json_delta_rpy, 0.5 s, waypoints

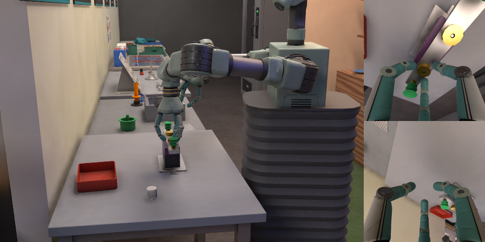R 459 -156 190, 40 6 -91, -31 95 -7, 43, tips 0 -30 147, 26 15 147, -26 15 147. L 477 141 122, -2 10 -99, -29 -95 -10, 40, tips 0 28 147, 24 -14 147, -24 -14 147. Base. Camera 311 1575 579, 9 -96 -27, -100 -9 -1

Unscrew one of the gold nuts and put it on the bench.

{"right": {"position": {"x": 0.2, "y": -0.4, "z": -0.5}, "thumb": {"thumb_x": 0.0, "thumb_y": -0.7, "thumb_z": -0.7}, "index": {"index_x": -0.1, "index_y": 0.2, "index_z": 0.4}, "middle": {"middle_x": 0.1, "middle_y": 0.2, "middle_z": 0.4}}, "left": {"position": {"x": -0.2, "y": 2.0, "z": -4.0}, "rotation": {"roll": -5.2, "pitch": 4.8, "yaw": -69.9}, "grip": 0.22, "thumb": {"thumb_x": 0.0, "thumb_y": -5.0, "thumb_z": 0.0}, "index": {"index_x": -5.0, "index_y": 2.0, "index_z": 0.0}, "middle": {"middle_x": 3.1, "middle_y": 1.2, "middle_z": 0.1}}, "base": {"forward": 0.1, "left": 0.3, "turn_left": 0.0}}
